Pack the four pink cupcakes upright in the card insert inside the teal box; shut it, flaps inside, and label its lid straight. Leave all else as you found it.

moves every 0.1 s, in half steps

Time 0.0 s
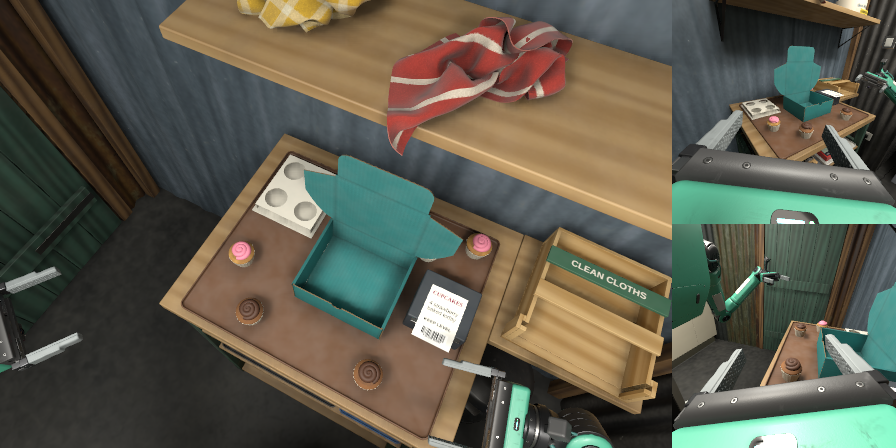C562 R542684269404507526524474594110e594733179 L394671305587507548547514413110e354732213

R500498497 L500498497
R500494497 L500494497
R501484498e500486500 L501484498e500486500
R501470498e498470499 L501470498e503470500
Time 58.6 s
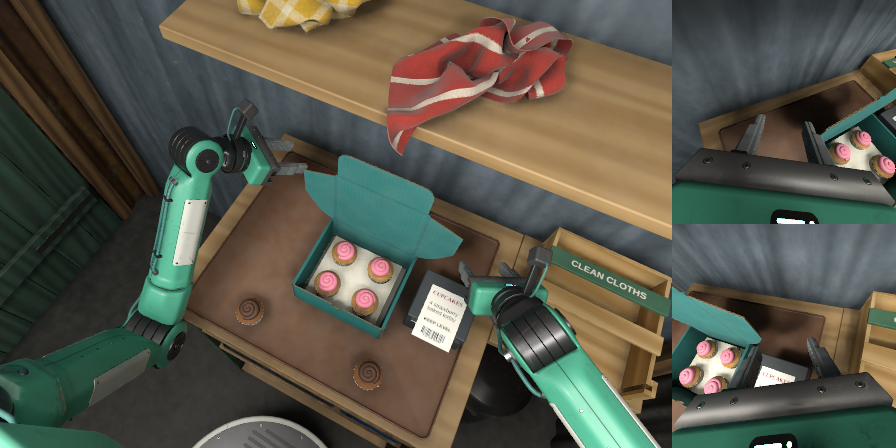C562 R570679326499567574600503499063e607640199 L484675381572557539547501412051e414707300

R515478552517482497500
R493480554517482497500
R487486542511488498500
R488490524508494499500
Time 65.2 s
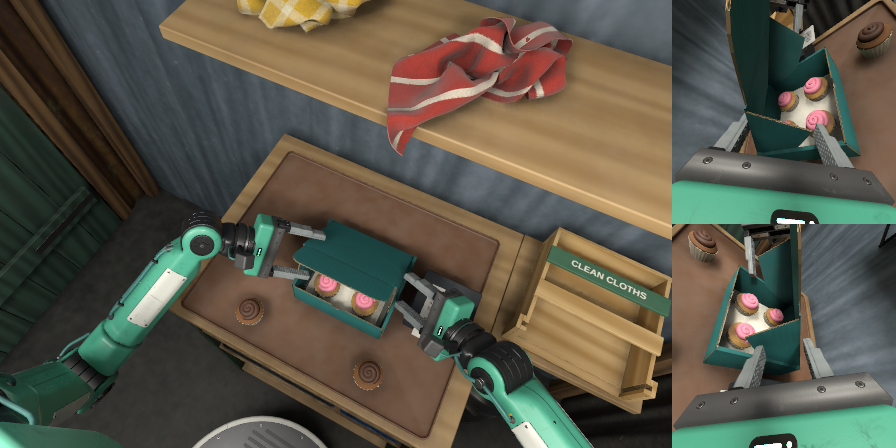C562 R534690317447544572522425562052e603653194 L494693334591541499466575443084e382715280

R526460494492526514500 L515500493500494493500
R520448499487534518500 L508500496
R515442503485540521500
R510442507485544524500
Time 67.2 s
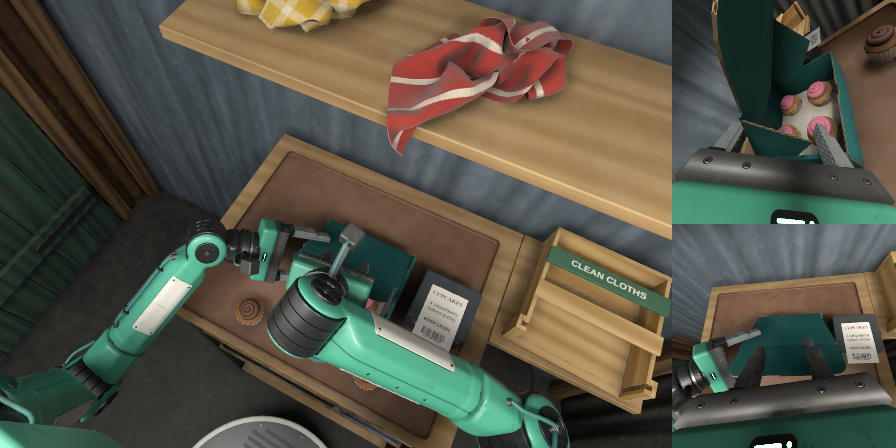C562 R506662319525575562593499463052e568665257 L496694333593538502470576442084e384716277

R496500495e510476507
hold
hold
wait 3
R502498497 L501496496
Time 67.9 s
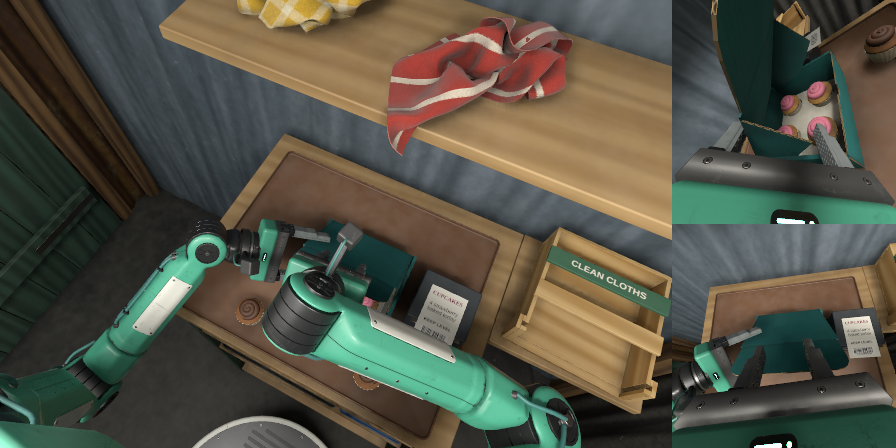C562 R505662319525576560592500461052e569662258 L496694333593538502470576442084e384716277

hold
hold
R501500496 L501500498500500500497
R499502494e507494497
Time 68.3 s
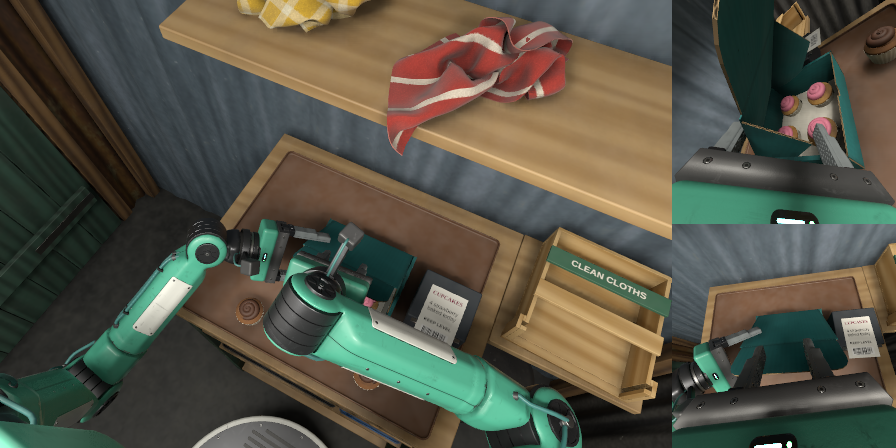C562 R505662319525576560592500461052e569662257 L496693333593538502470576442081e384716277

R497504493e511488498 L500498497500500500497
R496508488e512488496 L500498497
R493514483e510490497 L500498497500500500497
R491516479e512484496
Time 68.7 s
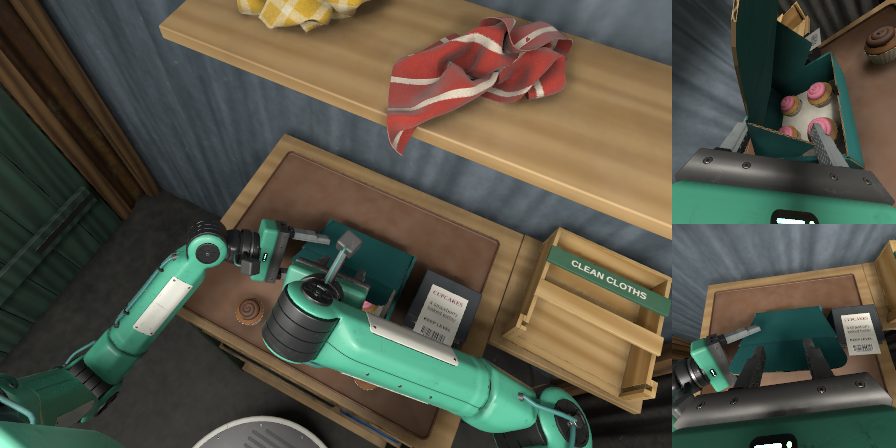C562 R505664317525575560592500461052e571660257 L497693333593538502470576442075e384716277

R489520477e514478498 L500498497501500498497
R489524475e517476497
R489530475e514478498 L500498497500500500497
R490538476e515480496
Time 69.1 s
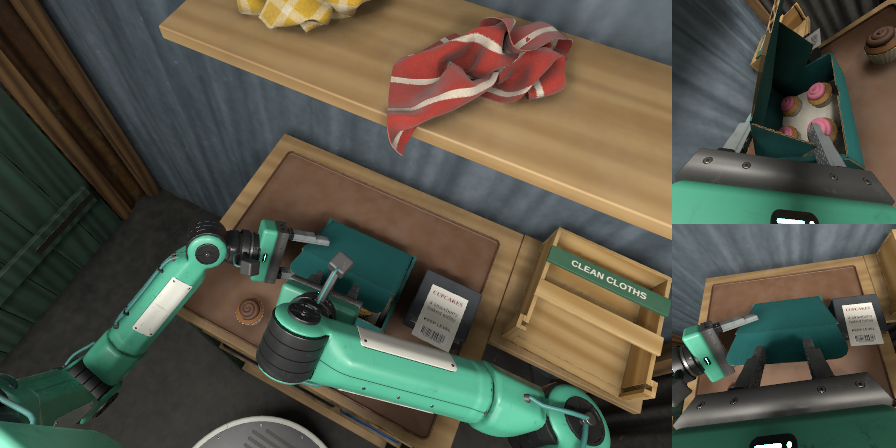C562 R502670312526575561592500461052e574655257 L496694333593537502471576442070e384716277

R491546481e512482496 L500498500500500500497
R497552490e515476496
R502558501e517466497 L500498497
R510558514e518458498 L500498497
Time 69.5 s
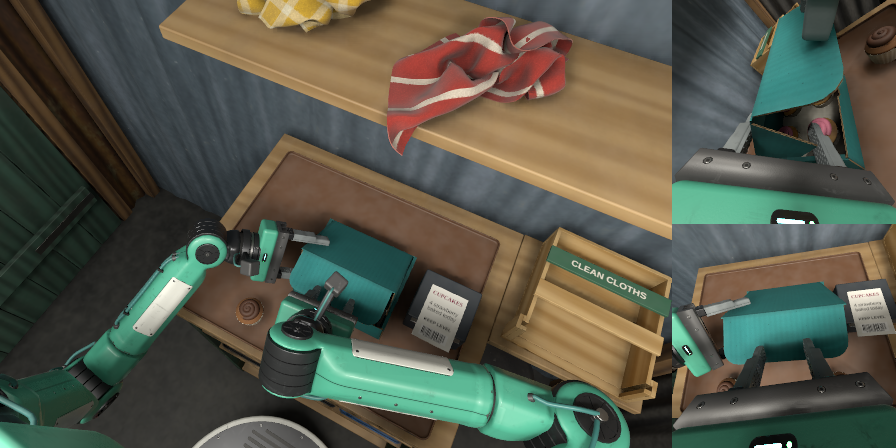C562 R501681310526575561592500461052e577649256 L497694333593537502471576442070e384716277

R516552526e514458500
R521540537e512476496
R525528545
R523516543
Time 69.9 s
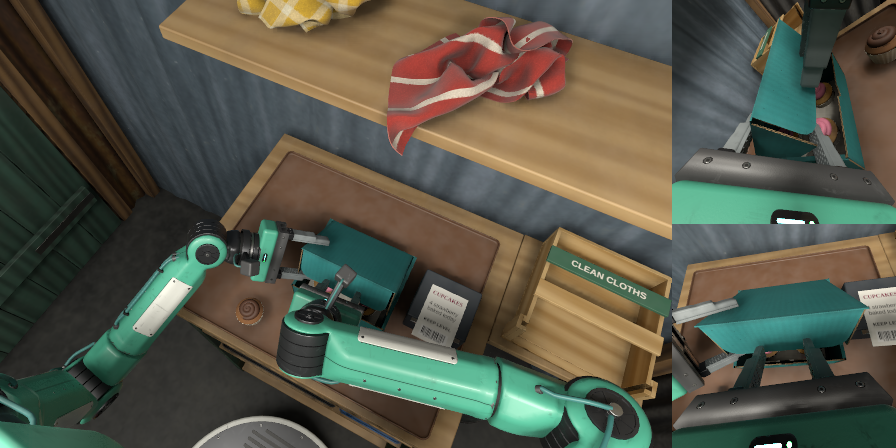C562 R505691318525575561592500461052e579643256 L497694333593537502471576442070e384716277

R519504536
R511498520500500500500
hold
R496496492
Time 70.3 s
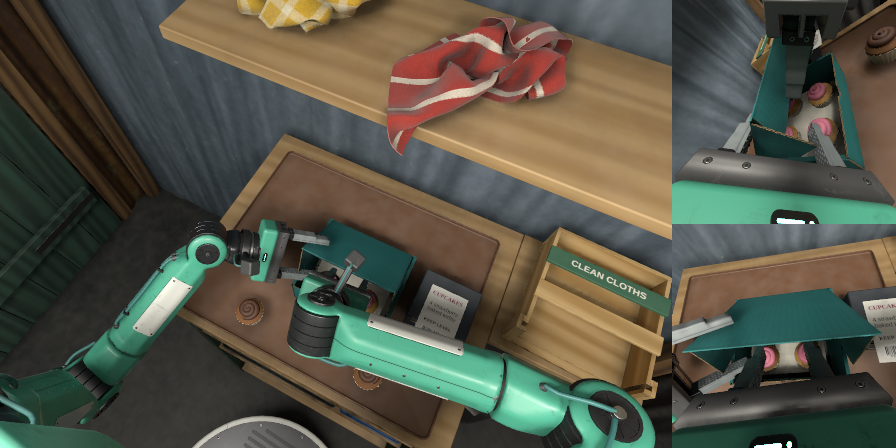C562 R508692323526576560592500461052e580643256 L497693333593537502471576442070e384716277

R489496480
R483494466
R479490458
R483488466e497496505
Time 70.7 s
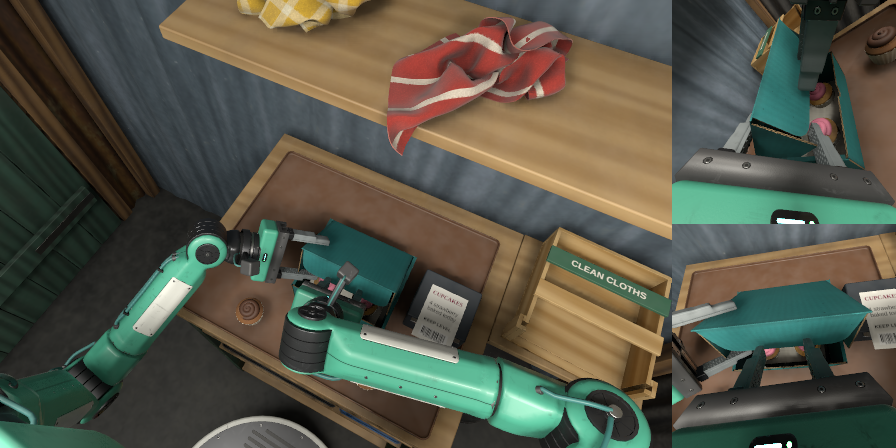C562 R505691317525575560592500461052e579644256 L497693333593537502471576442070e384716277

R490490476
R495494487
hold
hold
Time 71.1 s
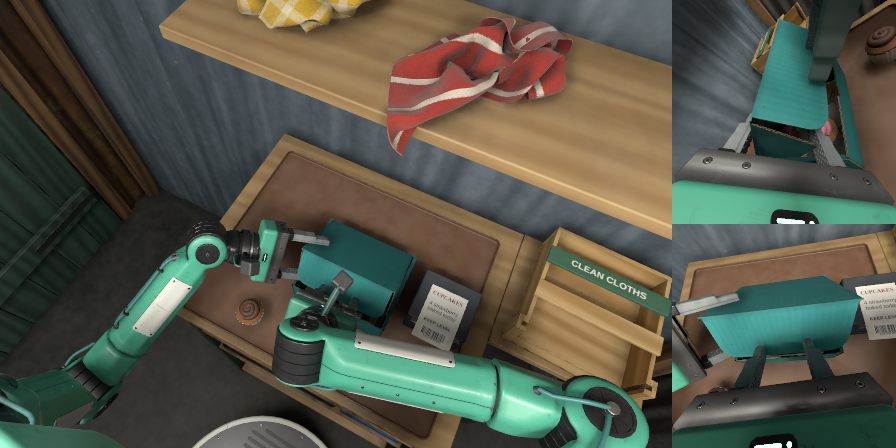C562 R503689314526575560592500461052e579644257 L497693333593537502471576442070e384716277

R500494500 L497498498501504506514
R500490503 L494496498501510513500
R502488504 L492494501503516520500
R503488507 L487494505506522526500
